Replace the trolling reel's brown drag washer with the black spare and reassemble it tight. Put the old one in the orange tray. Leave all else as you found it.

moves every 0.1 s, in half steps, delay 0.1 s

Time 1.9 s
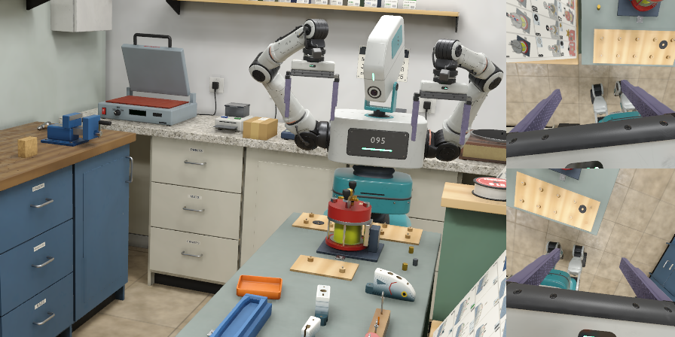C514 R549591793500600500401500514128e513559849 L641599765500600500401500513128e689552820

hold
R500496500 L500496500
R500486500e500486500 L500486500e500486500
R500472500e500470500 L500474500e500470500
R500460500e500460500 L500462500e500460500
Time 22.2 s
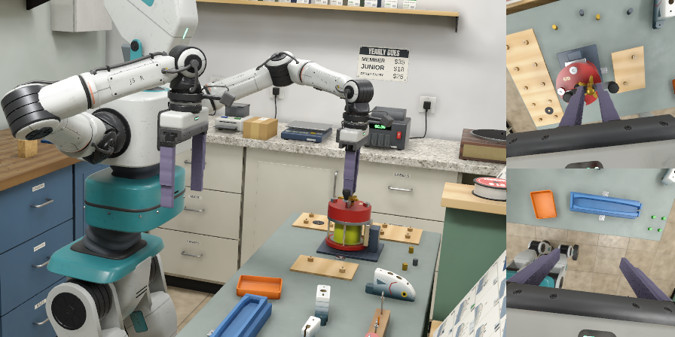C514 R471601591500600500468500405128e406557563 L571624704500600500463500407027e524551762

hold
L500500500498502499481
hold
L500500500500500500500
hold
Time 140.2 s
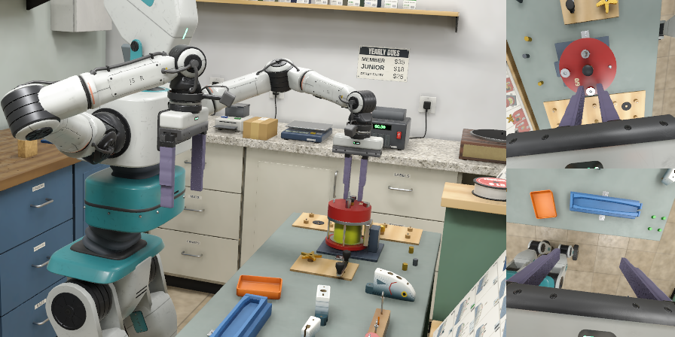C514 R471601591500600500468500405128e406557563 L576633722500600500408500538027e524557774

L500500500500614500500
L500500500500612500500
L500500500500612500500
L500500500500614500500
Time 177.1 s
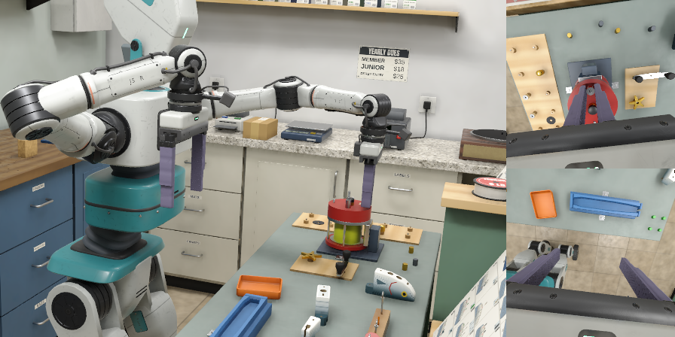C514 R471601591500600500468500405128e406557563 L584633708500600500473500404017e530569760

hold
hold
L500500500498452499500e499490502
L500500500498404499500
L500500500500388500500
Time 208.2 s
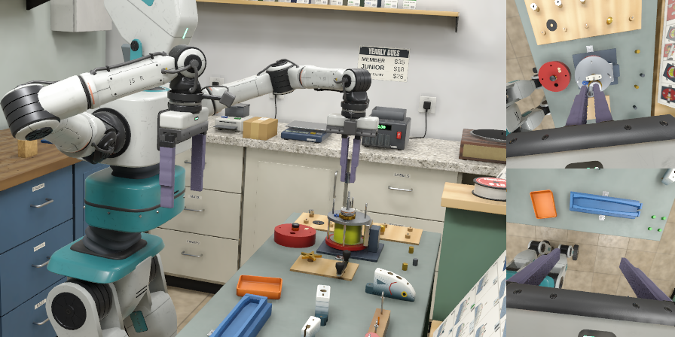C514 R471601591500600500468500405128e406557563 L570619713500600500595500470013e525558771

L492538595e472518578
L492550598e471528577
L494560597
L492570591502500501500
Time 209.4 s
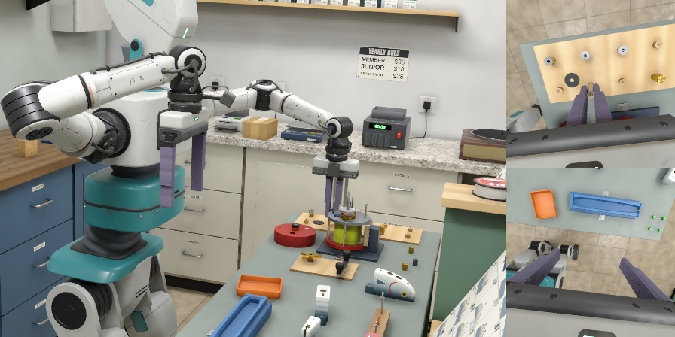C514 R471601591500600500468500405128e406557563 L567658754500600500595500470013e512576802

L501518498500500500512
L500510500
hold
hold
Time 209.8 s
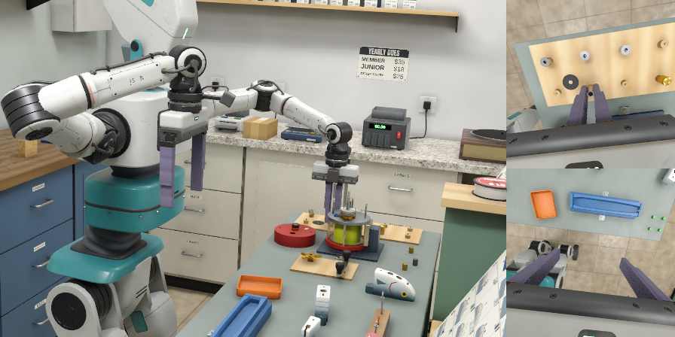C514 R471601591500600500468500405128e406557563 L567661754500600500595500470013e512576802

hold
hold
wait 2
L500486500
L500470500500500500518
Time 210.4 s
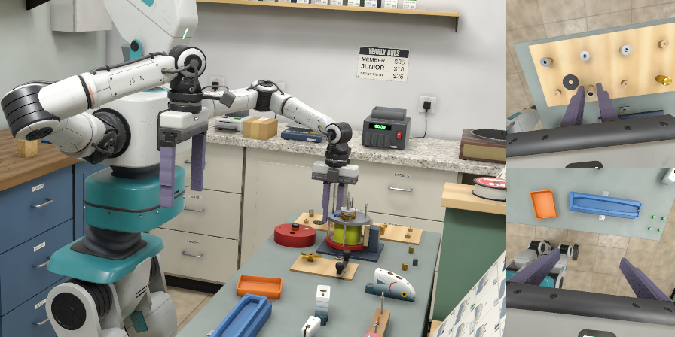C514 R471601591500600500468500405128e406557563 L567661754500600500595500470025e512576802

L500456500
L501444496
L501428484
L502416468
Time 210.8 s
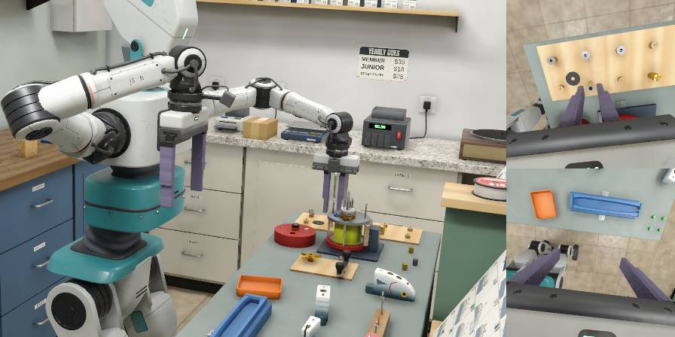C514 R471601591500600500468500405128e406557563 L567652754500600500595500470038e511574803

L504412443500500500500e519460467
L507416421
L509428407
L508440397
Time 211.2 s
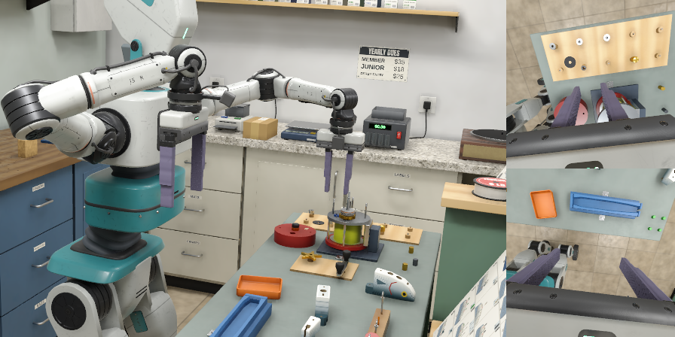C514 R471601591500600500468500405128e406557563 L568633742500600500595500470043e515566795

L509450393
L507460395
L506474403
L506488418e518484430
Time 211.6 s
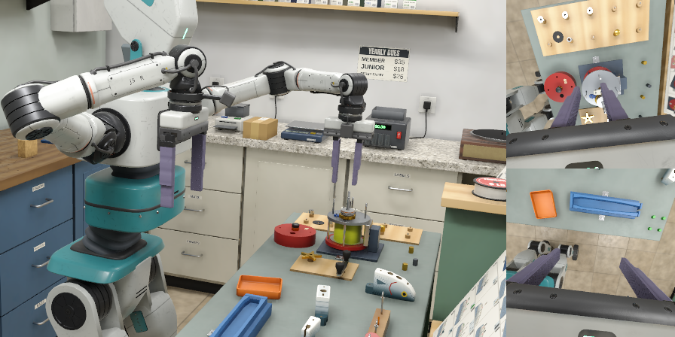C514 R471601591500600499468500405128e406557563 L570621718500600501595500470043e524560777

L505500441
L503512463
L502530482
L502544494
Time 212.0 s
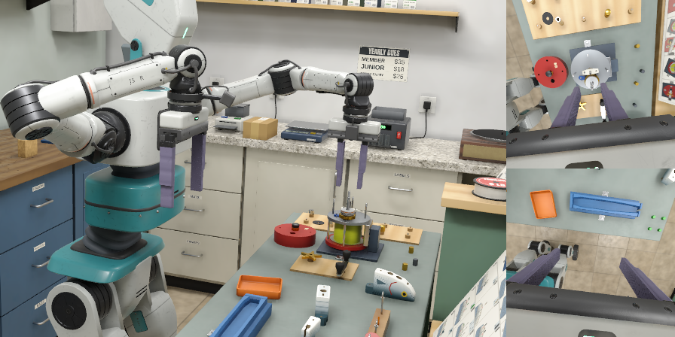C514 R471601591500600500468500405128e406557563 L571621705500600501595501470043e527558765

L500550500
L502550501
L500538500
L499524502
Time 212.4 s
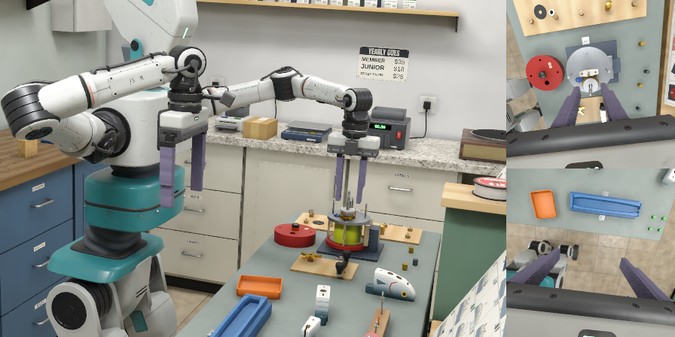C514 R471601591500600500468500405128e406557563 L571631704500600500595500470043e528563765

L499516502
L500516500
hold
hold
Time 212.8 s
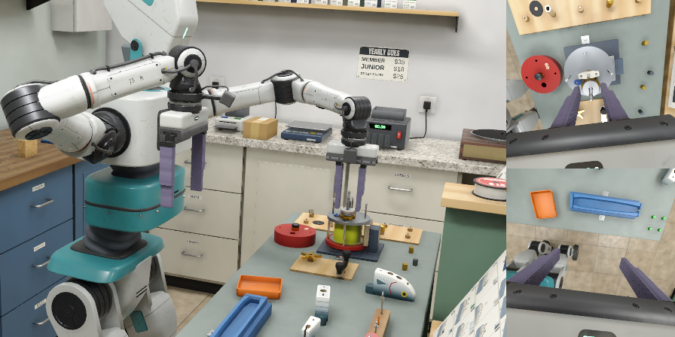C514 R471601591500600500468500405128e406557563 L571635704500600500595500470043e528565766

hold
L500500500
hold
hold
L500500500500500500497
L500500500500500500496
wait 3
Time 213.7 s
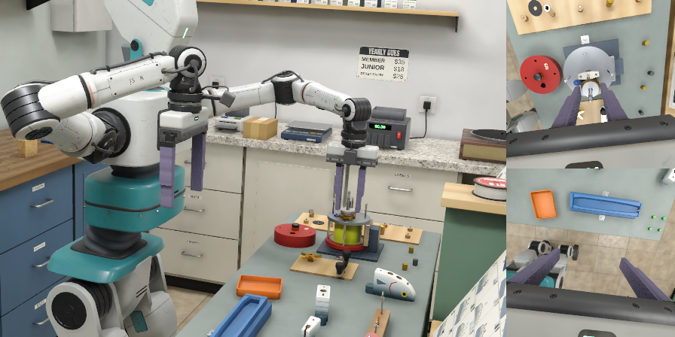C514 R471601591500600500468500405128e406557563 L571636704500600500595500470039e528565766

L500500500500500500497
hold
L500500500500500500497
hold
hold
L500500500500500500496
L500500500500500500509
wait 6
L500502500500486500500
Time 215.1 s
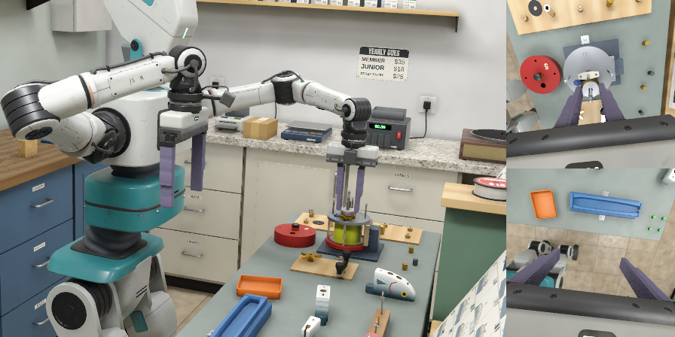C514 R471601591500600500468500405128e406557563 L571636704500600500595500470036e528565766

L500502500500474500500
L500504500500470500500
L500504500500468500500
L500502500500468500500
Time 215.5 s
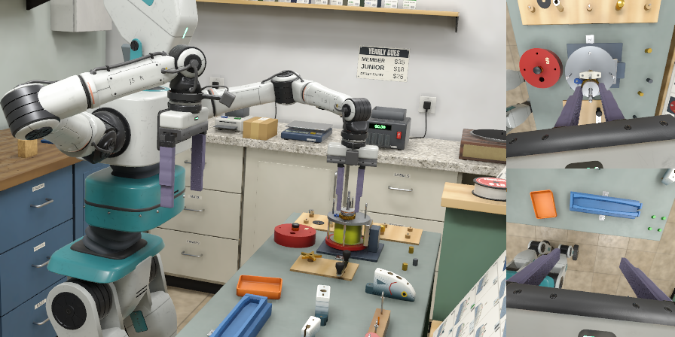C514 R471601591500600500468500405128e406557563 L571636704500600500599500486036e528565766

L500502500500470500500
L500498500500482500500
L499492502500496500500
L502484501500512500500
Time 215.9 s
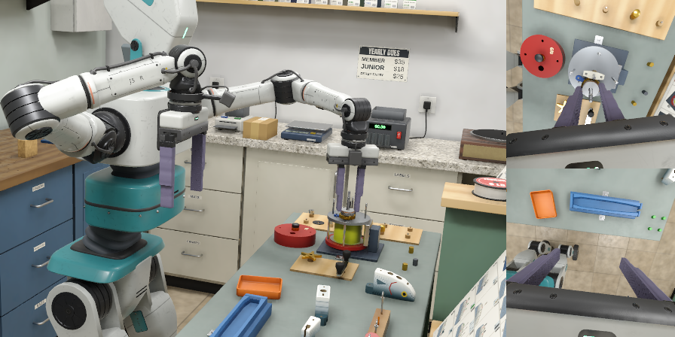C514 R471601591500600500468500405128e406557563 L571636704500600500600500505036e528564766

L500478500500526500500e497486498
L500472500500532500500
L500470500500532500500
L500476500500532500500
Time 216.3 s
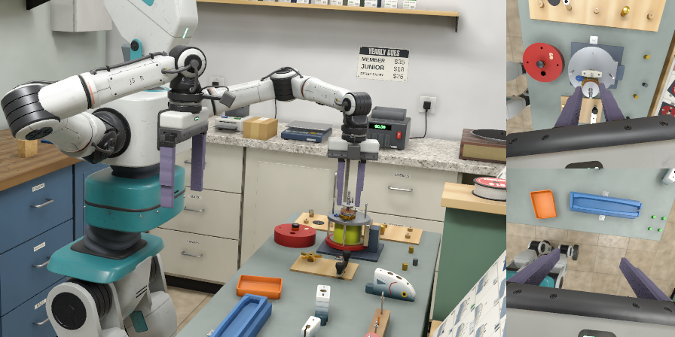C514 R471601591500600500468500405128e406557563 L571632704500600500599500490036e528562766

L500482500500528500500
L500490500500516500500
L501496498500506500500
hold
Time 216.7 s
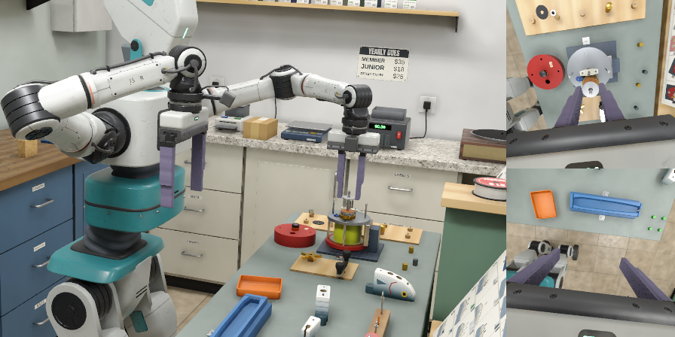C514 R471601591500600500468500405128e406557563 L571628704500600500596500471036e527561766

L500502500
L499500502
L500488500
L500476500
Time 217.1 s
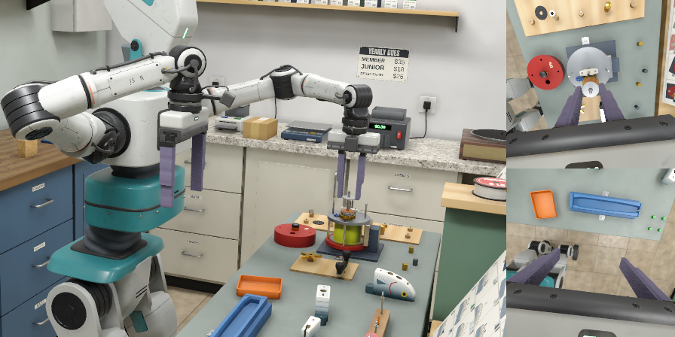C514 R471601591500600500468500405128e406557563 L571628704500600500595500470036e527561766

L500466500
L501462503
L504470512
L510480528
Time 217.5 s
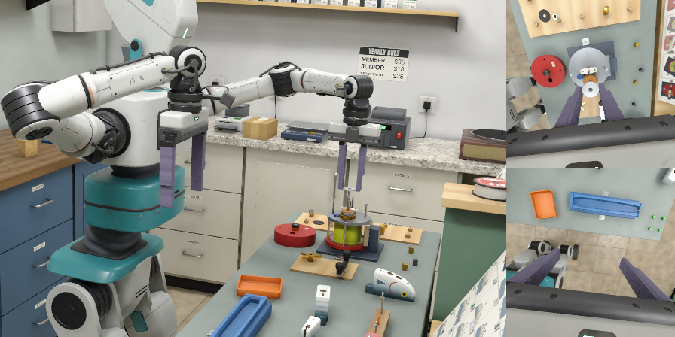C514 R471601591500600500468500405128e406557563 L571621704500600500595500470036e527558765

L516492552
L521504569
L526518584502500501500
L529530594
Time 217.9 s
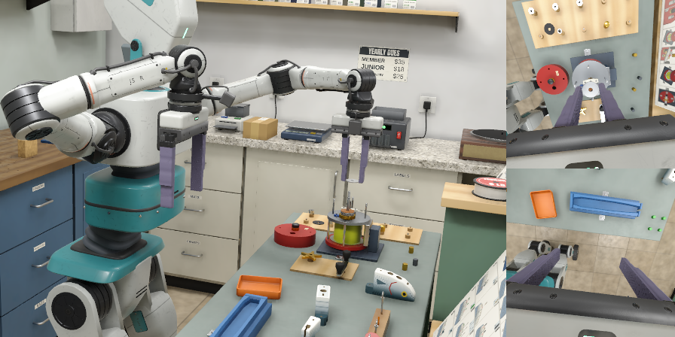C514 R471601591500600500468500405128e406557563 L574619715500600499595500470036e525559772

L530546592e486522551
L528560588e486524546
L525574579
L522584568
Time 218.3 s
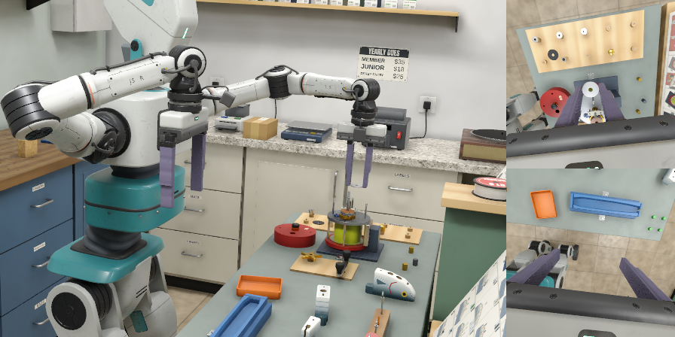C514 R471601591500600500468500405128e405557563 L581628735500600500595500470036e523564782

L516590552
L511588534
L507576522
L503562509
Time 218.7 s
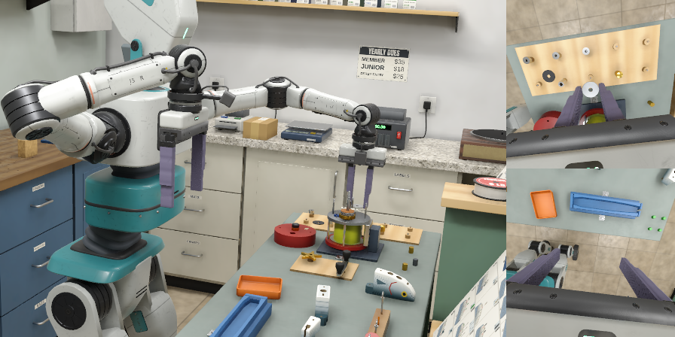C514 R471601591500600500468500405128e405557563 L584645746499600500595501470036e522573787

L502546504
L502534501
L500524500
L498518499498500499510
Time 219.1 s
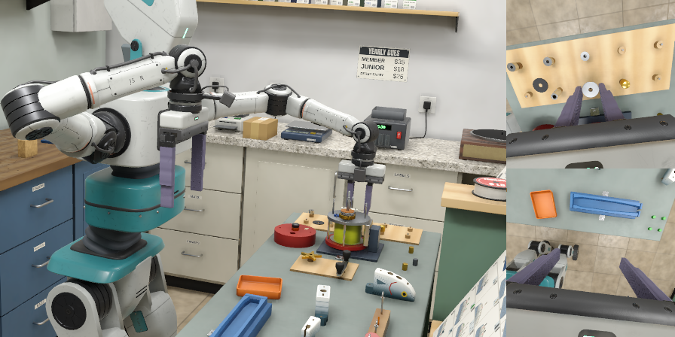C514 R471601591500600500468500405128e406557563 L585658748500600500595501470036e523577787

L498510499498500499507
hold
L500500500
hold
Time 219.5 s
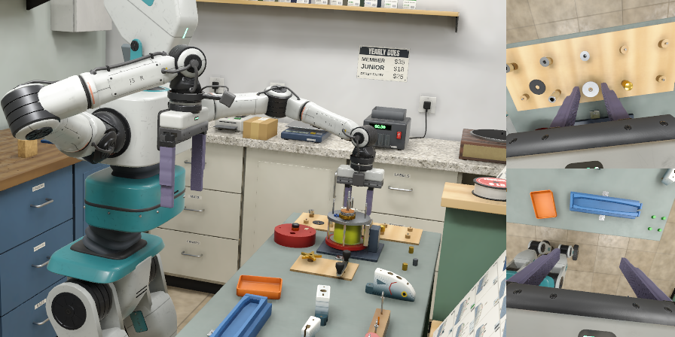C514 R471601591500600500468500405128e406557563 L585662748500600500595500470044e522578787

hold
hold
hold
L500486500
L500470500
